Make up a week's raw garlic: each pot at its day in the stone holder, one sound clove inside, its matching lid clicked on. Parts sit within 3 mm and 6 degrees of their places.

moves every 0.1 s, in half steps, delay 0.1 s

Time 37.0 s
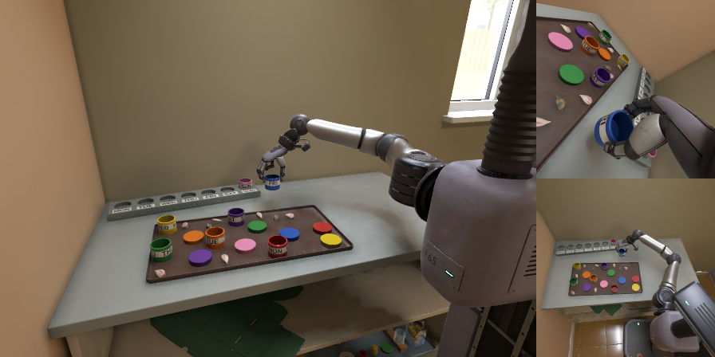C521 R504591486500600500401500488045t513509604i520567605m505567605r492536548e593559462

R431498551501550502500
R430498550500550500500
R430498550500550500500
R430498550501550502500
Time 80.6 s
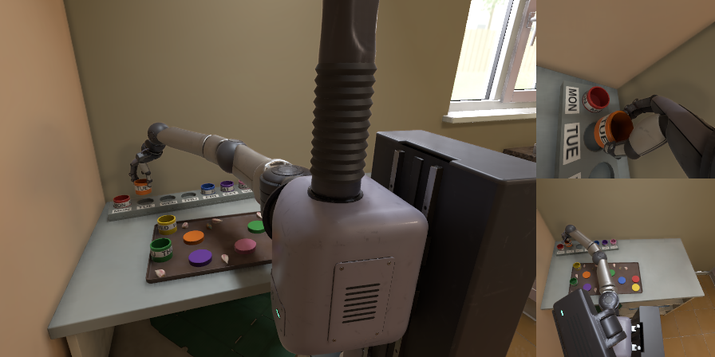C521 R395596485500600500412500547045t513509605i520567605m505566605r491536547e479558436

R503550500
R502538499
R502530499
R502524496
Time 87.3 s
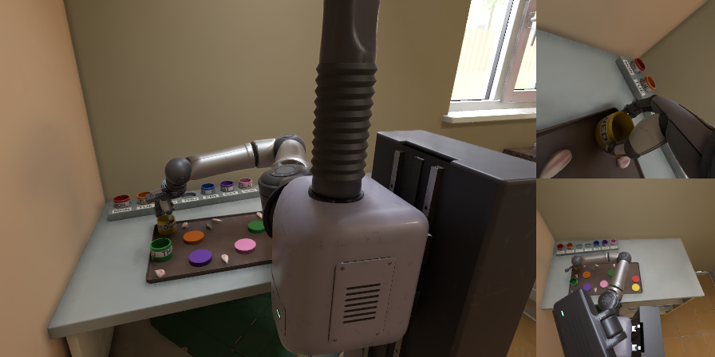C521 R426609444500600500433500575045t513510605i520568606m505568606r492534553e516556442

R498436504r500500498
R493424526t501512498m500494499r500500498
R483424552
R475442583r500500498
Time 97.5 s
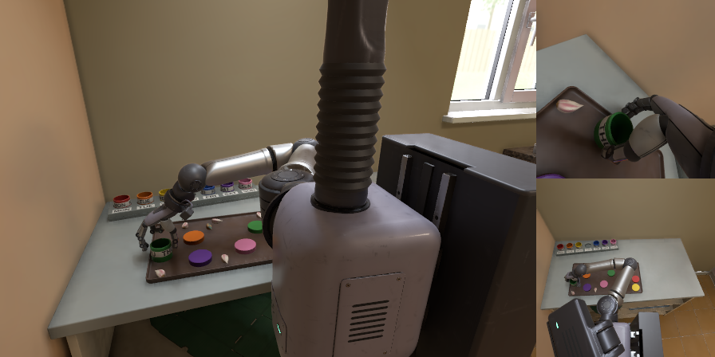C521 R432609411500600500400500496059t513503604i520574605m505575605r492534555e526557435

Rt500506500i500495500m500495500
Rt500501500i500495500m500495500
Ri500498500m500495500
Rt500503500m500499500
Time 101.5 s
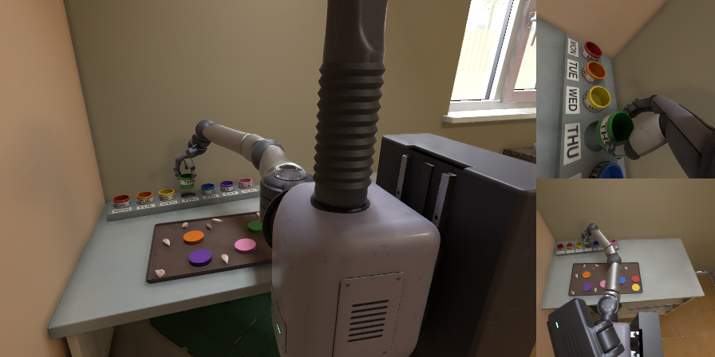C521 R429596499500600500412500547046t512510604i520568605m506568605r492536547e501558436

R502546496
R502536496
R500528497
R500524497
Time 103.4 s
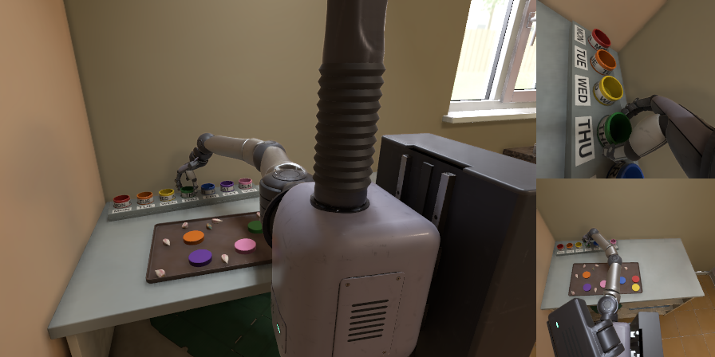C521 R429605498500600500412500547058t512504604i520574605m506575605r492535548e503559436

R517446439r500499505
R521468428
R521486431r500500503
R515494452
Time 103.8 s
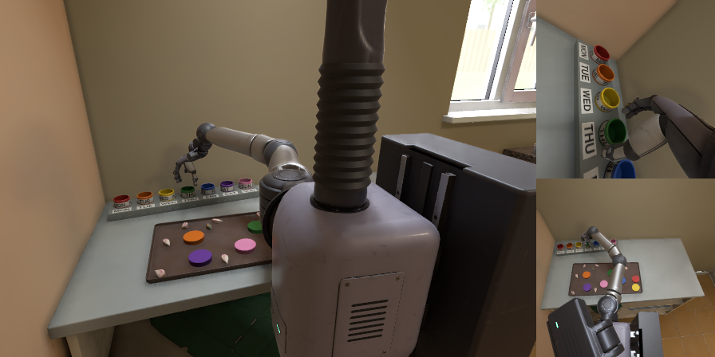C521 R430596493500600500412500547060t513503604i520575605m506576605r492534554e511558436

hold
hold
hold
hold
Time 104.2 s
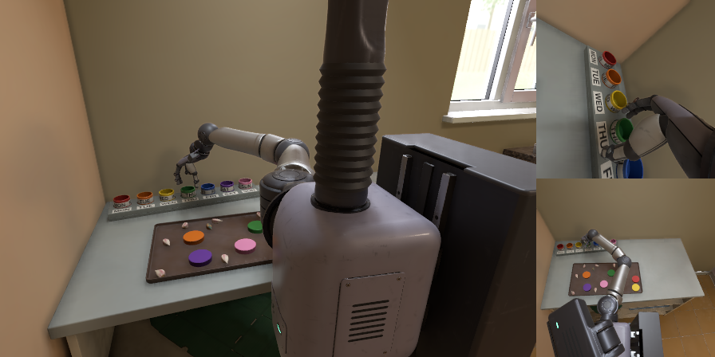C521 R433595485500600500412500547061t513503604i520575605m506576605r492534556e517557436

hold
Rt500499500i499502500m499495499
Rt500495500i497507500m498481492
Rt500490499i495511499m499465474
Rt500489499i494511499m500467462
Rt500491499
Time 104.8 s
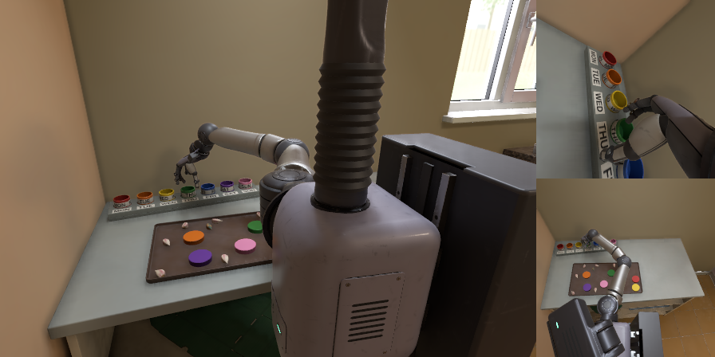C521 R433595485500600500412500547059t513500604i518580606m504563601r492534556e517557436

Rm501494484
Rm501498494
Rm500500496
R499498496t500504501i499496501
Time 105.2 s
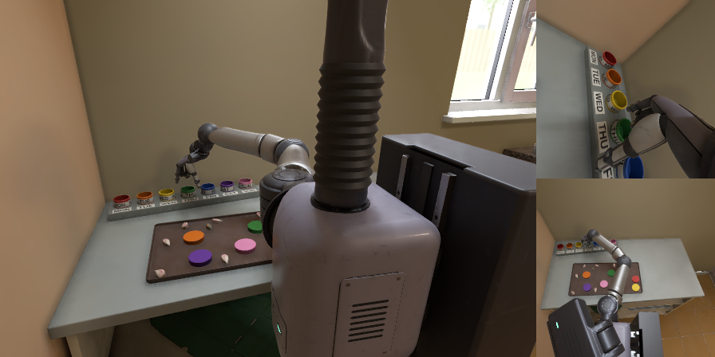C521 R433595485500600500412500547060t512489603i513587604m505536566r492534556e517557436

R499490493500498500500t500509500i499490496
R500482487500494500500t500512496i500488492m500500499
R504482471500486500500t500514489i500490489
R506488451500478500500t500512487i501491488
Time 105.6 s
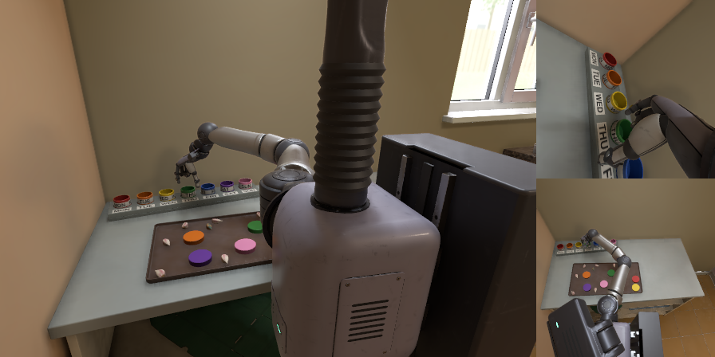C521 R433594485500600500411500546046t513498604i512576603m505537563r492534556e517557436

R509494428500466500500t501511490i501490493
R510496414500458500500t501511495i501490497
R511498403500452500500t501509498i500496499
R513502399500450500500t500502499i501496499m500500499r500500499
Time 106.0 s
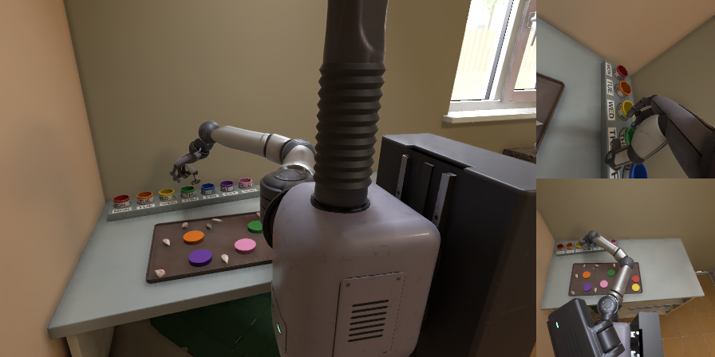C521 R434593477500600500406500534027t513511591i513566592m505536562r492534556e522558435

R513514396499450498500t499500500i501497500m501500500r499500500
R513528399499450498500t500501500i500497500
R510552414499458498500m500500501
R506570435498468501500t501502500
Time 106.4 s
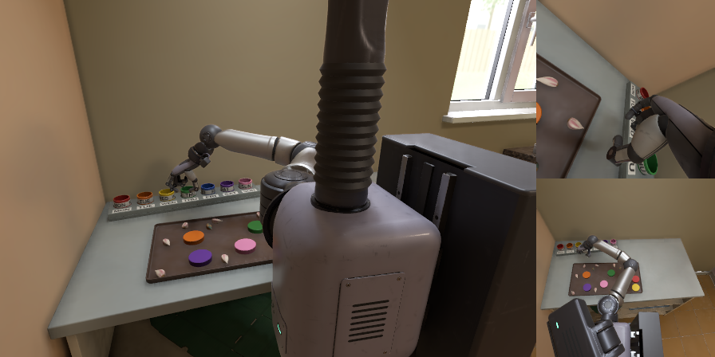C521 R436594461500600501400500507020t513516590i514560591m505536562r491534555e528559434

R504570461498482501500t500502499i500497499m499500499r501500499
R501558479t500502500i500499500m500500499r501500500
R500534490499496498500i500498500
Ri500501501m500500501
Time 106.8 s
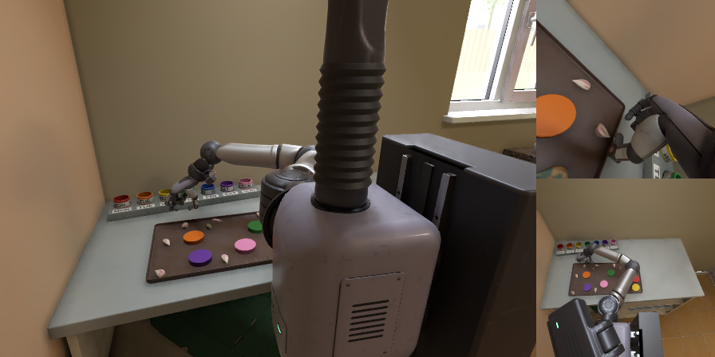C521 R437606450500600500401500489016t514519590i514558591m505536562r492534555e531561433

hold
hold
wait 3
R502514499501502502500
R502530499
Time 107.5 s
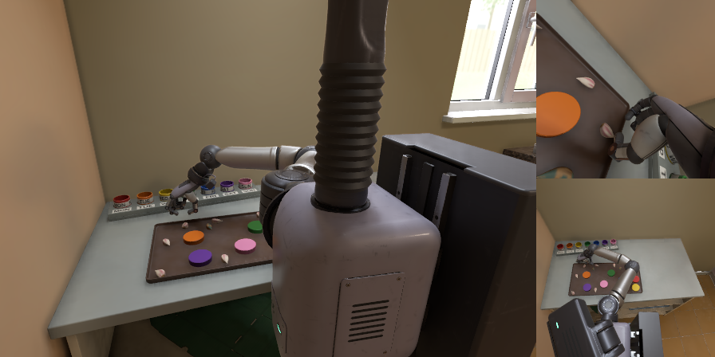C521 R437608450500600500401500488015t514520590i514559592m505536563r492534555e530561433

R502544499
R500546497
R499540498
R500532497
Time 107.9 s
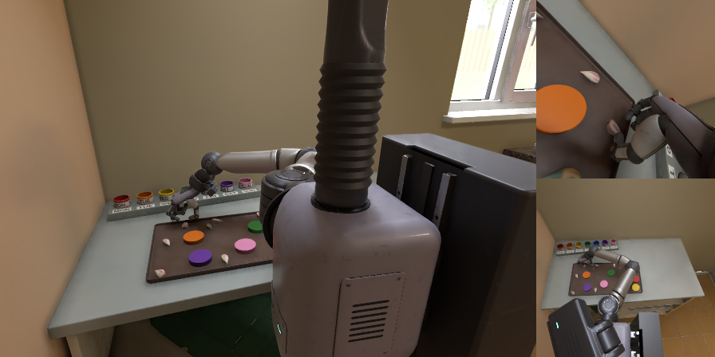C521 R437613450500600500401500489015t514520590i514559592m505536563r492534555e531562433

R499524498
R500520497
hold
R500508497
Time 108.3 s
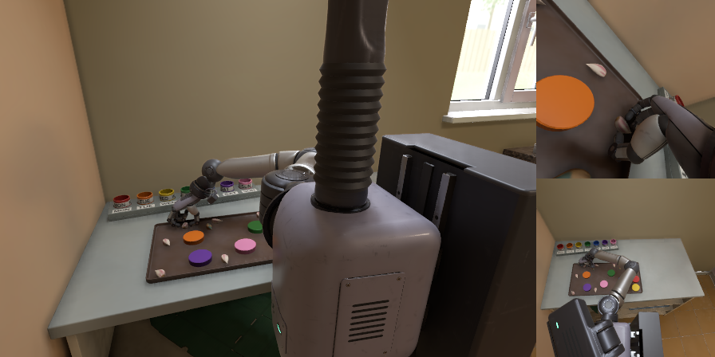C521 R437618450499600500401499489015t514520590i514558591m505536563r492534555e530563433

hold
hold
R500504497t501505500i500496501
R500500497
hold
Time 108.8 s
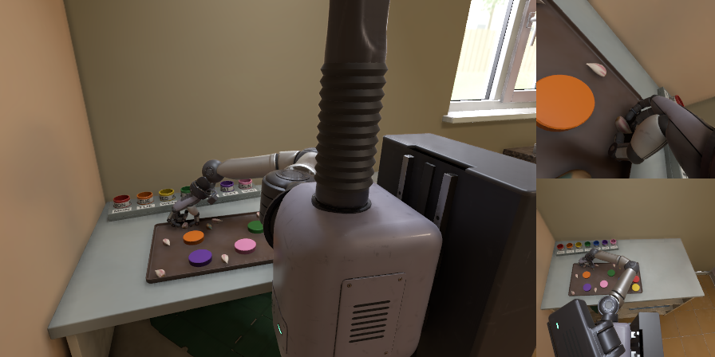C521 R437619450499600500401499489013t514522590i514558591m505536563r492534555e530563433

Ri500495500
Ri501495500
Rt500498500i501495500
Rt500496500i501495500
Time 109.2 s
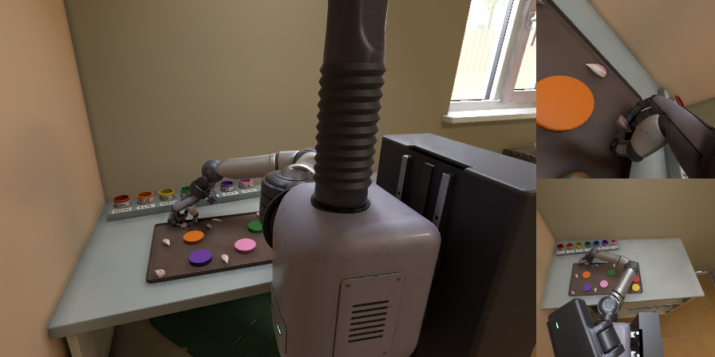C521 R437618450499600500401499489008t515525590i515554591m505536563r492534555e530563433

hold
R502498499i500495500
R502494499
R500484500i500496500
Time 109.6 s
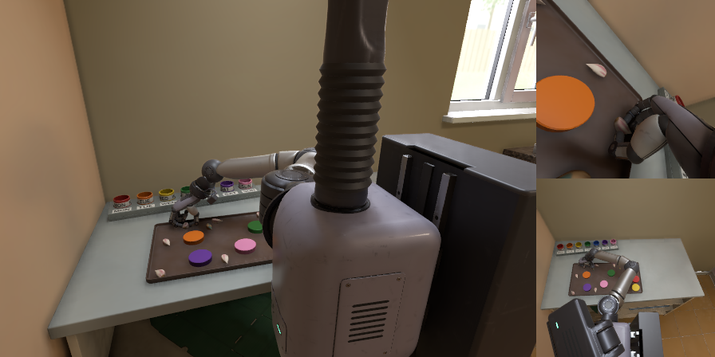C521 R437618450500600500401500489009t515521590i515549591m505536563r492534555e530562433

R499468498t500502500i500499500m500500499
R497446500t500503500i500499499m500500498r500500498
R496424501500504500500t500504499i500499499m500500497
R487406516500512500500i501497498r500500497
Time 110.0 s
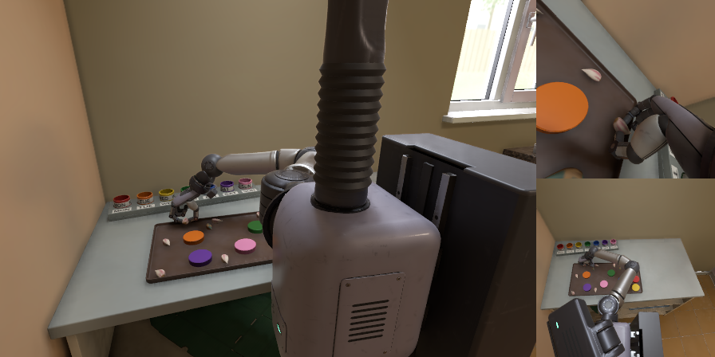C521 R437613450500600500401500489008t515523591i515549592m505536561r492534555e531562433

R478400533500524500500m500500497
R465418552500536500500r500500498
R458444563502544499500r500501498
R455470571502548499500
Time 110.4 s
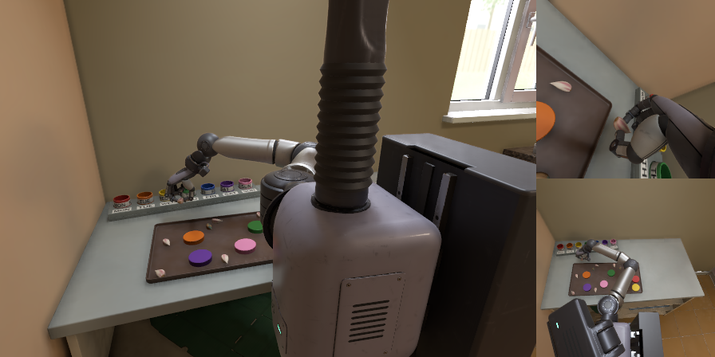C521 R434598456500600500400500503007t515524590i516549592m505536558r492534552e528559434

R451486573503550500500
R451494573501550502500
R451498573501550502500m500500499
R453498575501550502500t500502499i500496498
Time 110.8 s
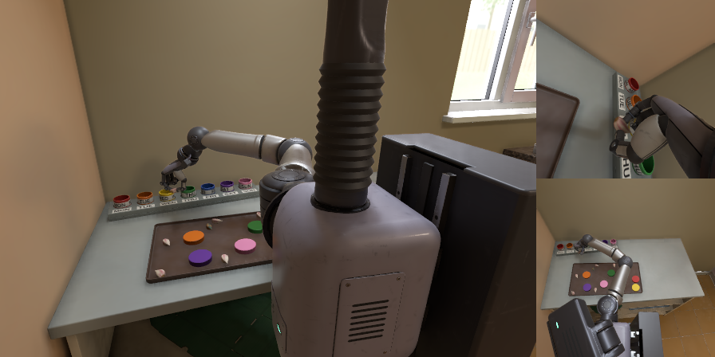C521 R426596469500600500405500531007t515524590i516549592m505536558r492535551e519557436

R453500575502550499500m500501498r500500499
R454500574502550499500
R455500571502548499500
R456502567503544500500
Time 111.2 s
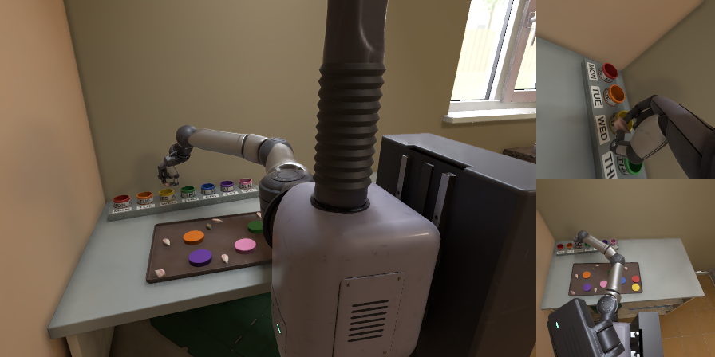C521 R418596481500600500417501556007t515524590i515549592m505537556r492535550e507557436

R462504557503540500500
R473508543503530500500
R482508528501522502500
R491506515
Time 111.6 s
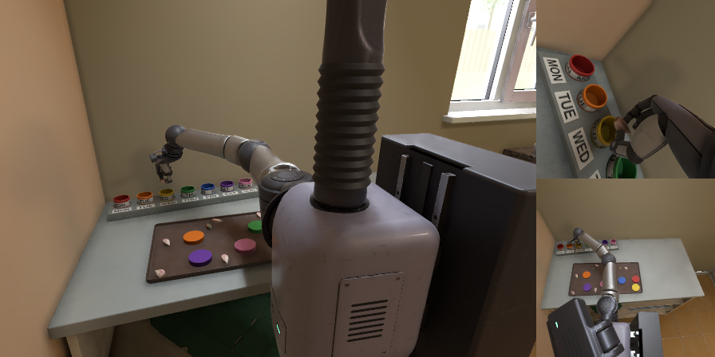C521 R412597491501600500431500573007t515524590i515549592m505537556r492535550e493558435

hold
hold
hold
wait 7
R502510499
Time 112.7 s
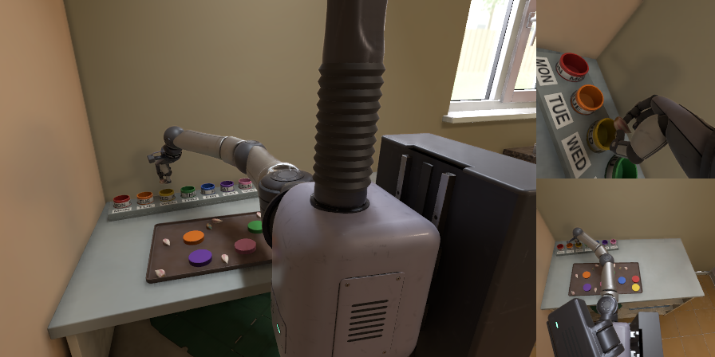C521 R411598492500600500434500575007t515524590i515549592m505537556r492535550e490558434

R503522500
R504534502
R503536500
R502532499
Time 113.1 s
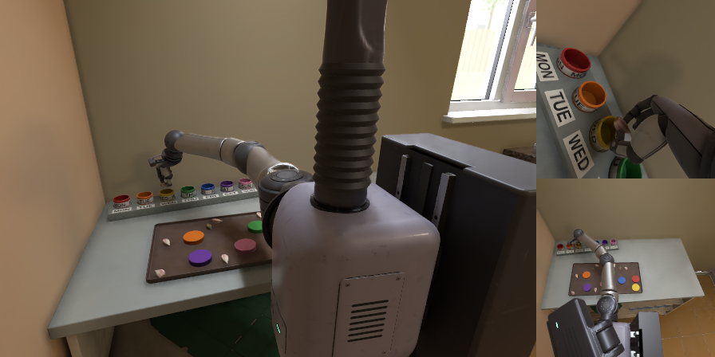C521 R412602492500600500434500575007t515524590i515549592m505537556r492535550e490558434

R500526497
R500516497
hold
hold
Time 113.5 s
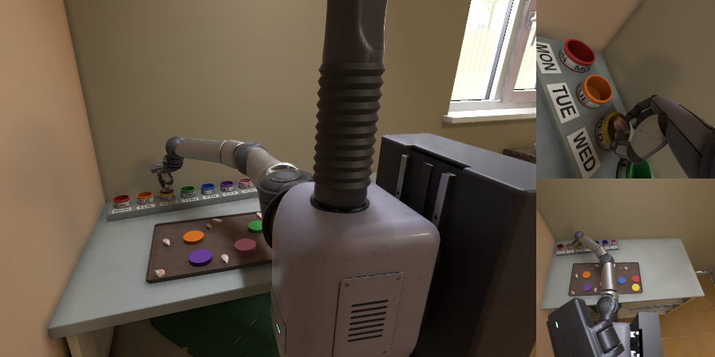C521 R412606493500600500434500575007t515524590i515549592m505537556r492535550e490559434

hold
Ri501497499
R500496497t500501500i500499500
Rt500499500i500501500
R500494497t500497500i500502499
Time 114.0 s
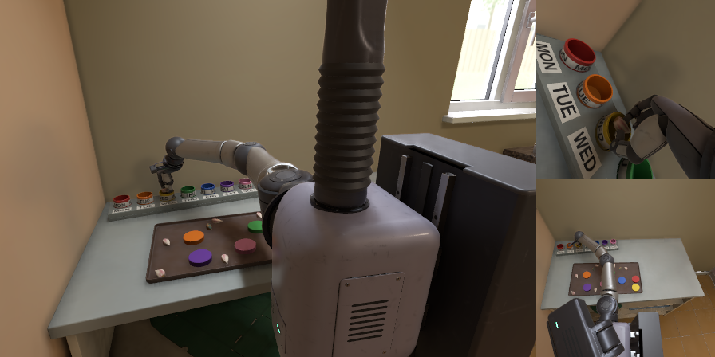C521 R412606493500600500434500575007t515524591i515550592m505537556r492535550e490559434

R502484499t500496500i500503499
R502470499t499495500i499504499
R506448495500502500500t499496500i499507500m500499503r500499503
R515434487502506499500t499499500i499506500m500499504r500499504
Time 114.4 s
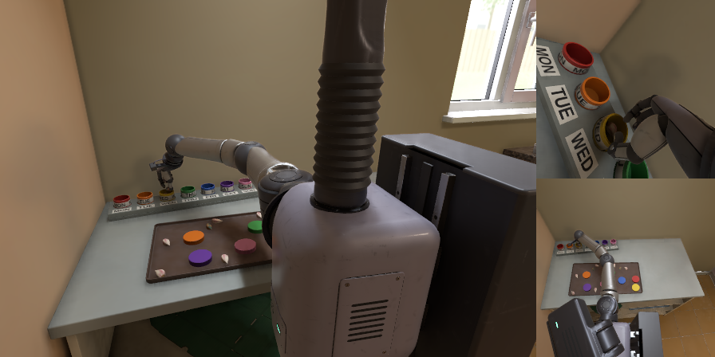C521 R412603493500600500434500575014t514519591i515554591m505537556r492535550e490559434

R542436466500518500500t500501500m500500505r500499504
R572448446500530500500m500500504r500500503
R597468429500540500500
R610482420500544500500
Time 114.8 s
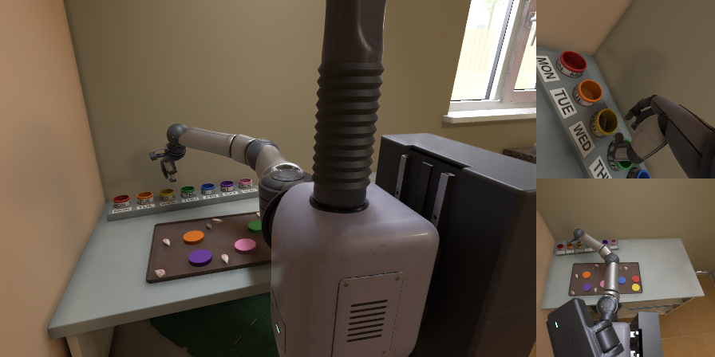C521 R419594487500600500442500581016t514520591i514559591m505537561r492534554e498557436

R614494415500546500500e618484496
R615498413499548498500e606484491
R617500412499548498500
R615502413499548498500
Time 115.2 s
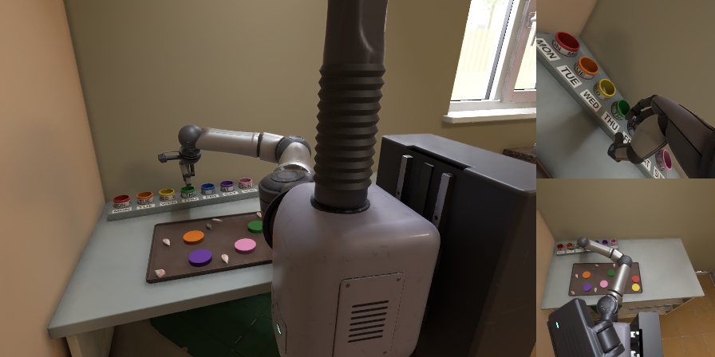C521 R435593476500600501462499592015t514520591i514559591m505536562r492534555e518555436

R612518416499546498500
R604534422499542498500
R583558437499534498500
R557572456499524498500
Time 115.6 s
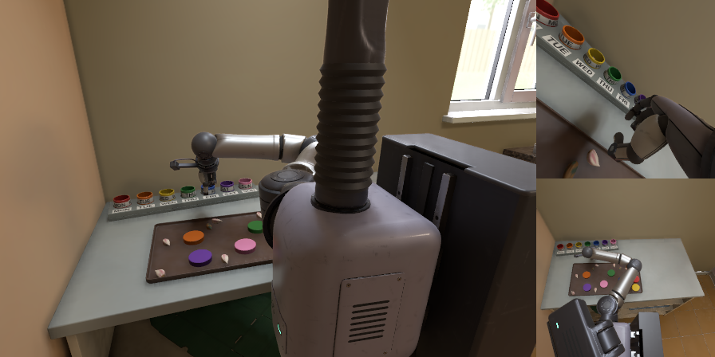C521 R453595462500600501487499599015t514520591i514559591m505536562r492534555e533554432

R531570475
R513556487
R505532493499502498500
hold
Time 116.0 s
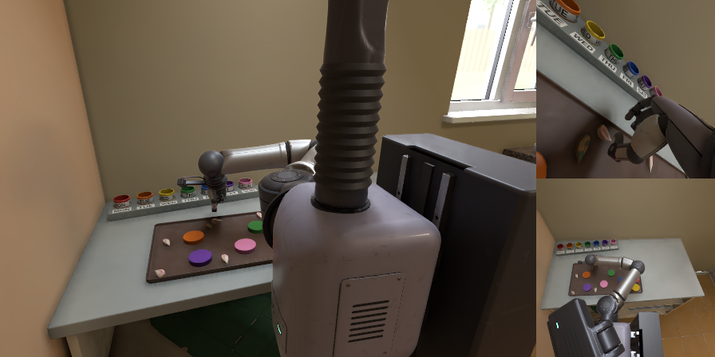C521 R461606457500600501498499600015t514520591i514559591m505536562r492534555e538554431

hold
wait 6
R496500498
hold
hold
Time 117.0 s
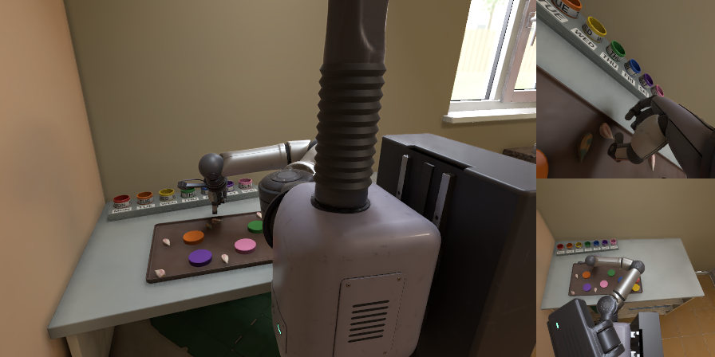C521 R461607457501600500498500600015t514520591i514559591m505536562r492534555e537555431

hold
hold
R499510493
R500524487500498503500
R500534487
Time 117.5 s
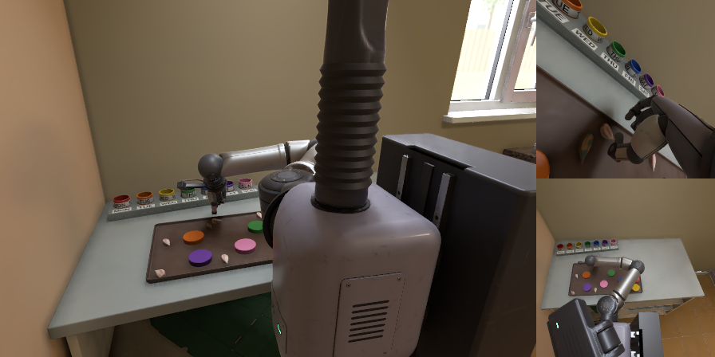C521 R461608457501600500498500600015t514520591i514559591m505536562r492534555e537555431

R501538489
R499532493500498500500
R499528496
R497520497
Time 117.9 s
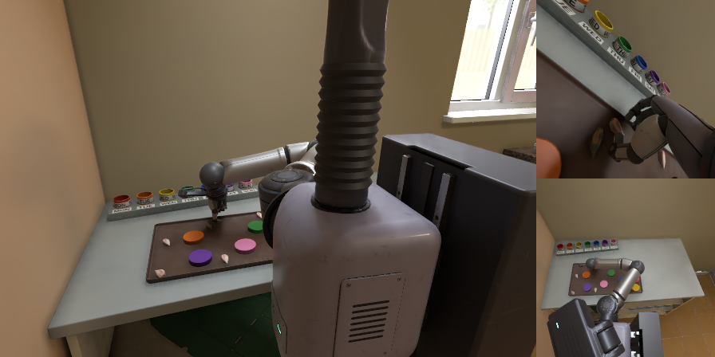C521 R461614455499600500497500600015t514520591i514559591m505536562r492534555e537555431

R499516498
R499510493
R500508490
R499508486
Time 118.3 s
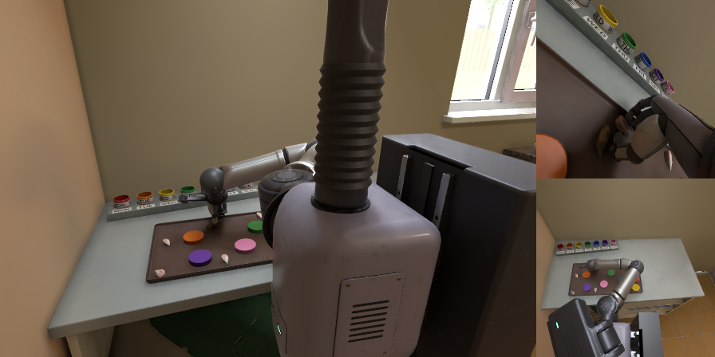C521 R461617455500600500496500600015t514520591i514559591m505536562r492534555e536555431

R497508487
R496508485i500500501
R496506485
R496506483
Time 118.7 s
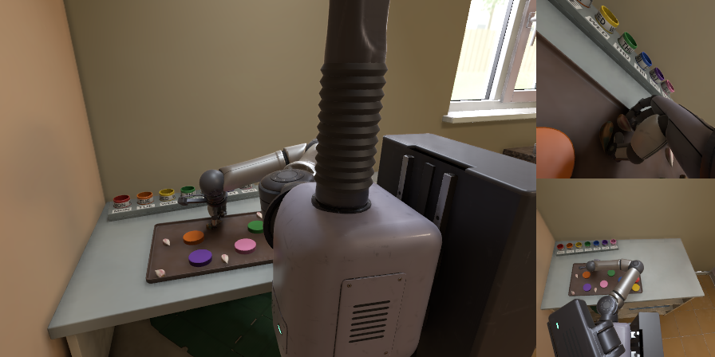C521 R461617453499600501497499600017t514520591i514561591m505536562r492534555e536555431

R497504484i500497500
R501490492i500499500
R505476496
R504460502
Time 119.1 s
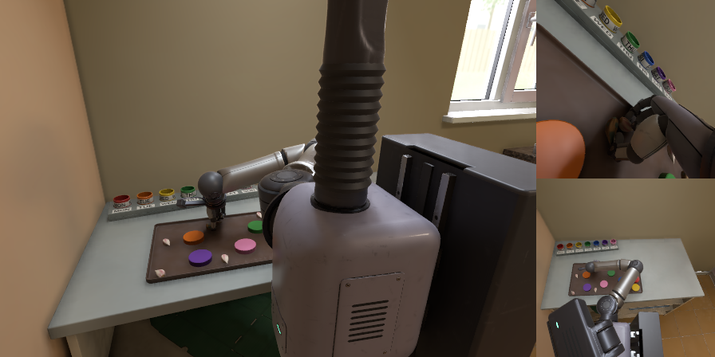C521 R460618451500600500496500600015t514520591i514559592m505536562r492534555e535555432

R503450503
R500450503
R500456500
R499472498
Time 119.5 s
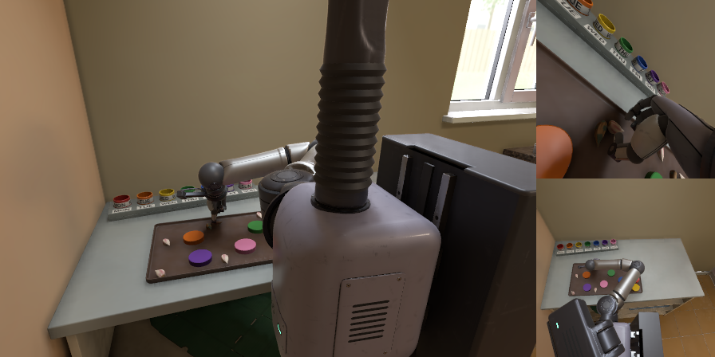C521 R461611452500600500496500600015t514520591i514559592m505536562r492534555e538555431

R499484498
hold
hold
hold
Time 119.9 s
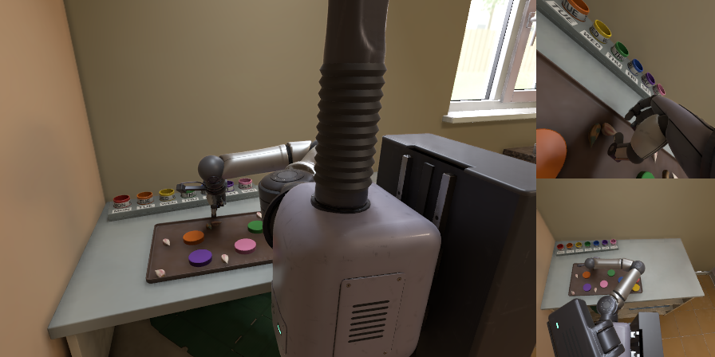C521 R461608452500600500496500600015t514520591i514559592m505536562r492534555e538555430

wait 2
R499514498500494500500
R499530498500486500500
R500544500500482500500
R500546500500480500500
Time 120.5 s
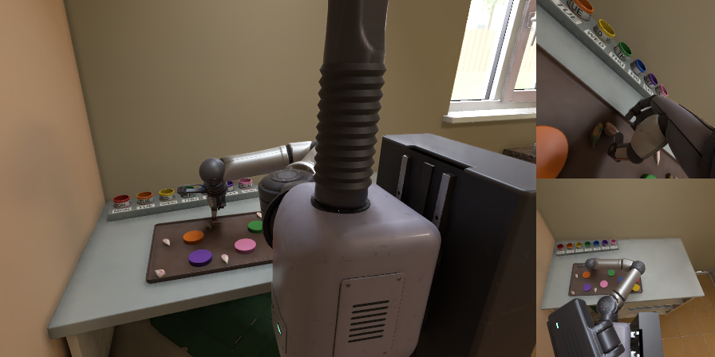C521 R461610452500600500492500600015t514520591i514559592m505536562r492534555e538555430

R502538499
R500530497
R500522497
R499520498
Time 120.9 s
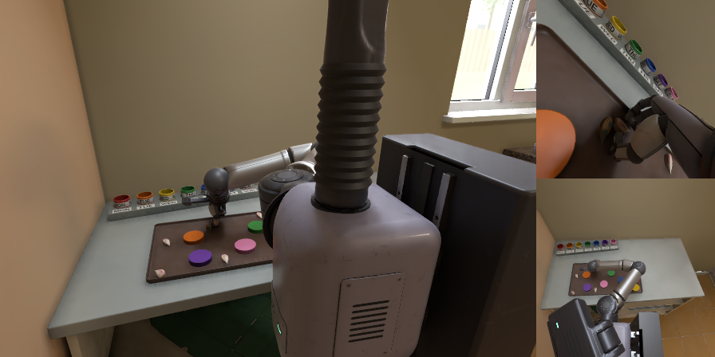C521 R461617452500600500485500599015t514520591i514559592m505536562r492534555e539555430

hold
hold
Ri500501500
R499504498
hold
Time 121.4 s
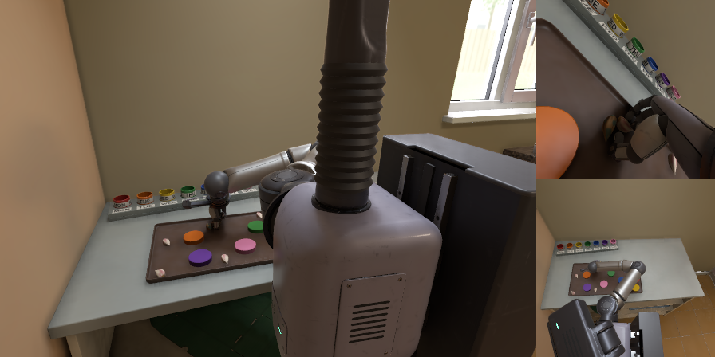C521 R461618452499600500485500599015t514520591i514559591m505536562r492534555e539555430

hold
R499502498t500505500i500496501
R499500498
hold
Ri501495500
Ri501495500
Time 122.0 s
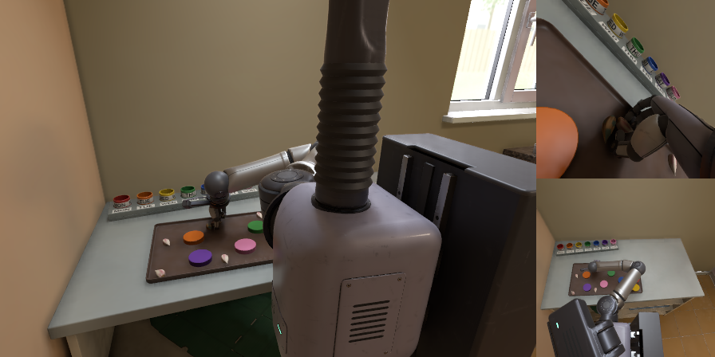C521 R461618452499600500485500599010t514524590i514557591m505536562r492534555e539555430

Rt500499500
Rt500496500
Rt501500499i500499499
R497498497t500503499i500497499m500500497r500500498
